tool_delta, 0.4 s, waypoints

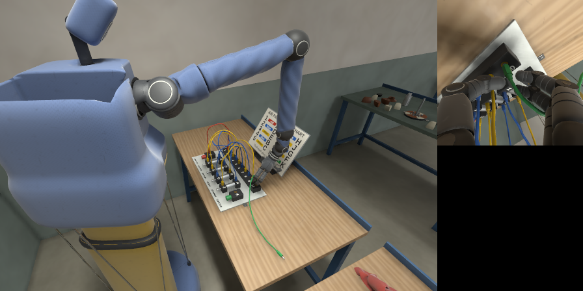R 193 916 953, -53 84 -13, -28 -32 -90, 16, tips 0 -20 158, 15 19 160, -15 19 160. Base. Camera 1847, -1 57 82, 100 2 0

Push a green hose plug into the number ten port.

R499500500500500500493t500505500i500495500m500495500 B500500500
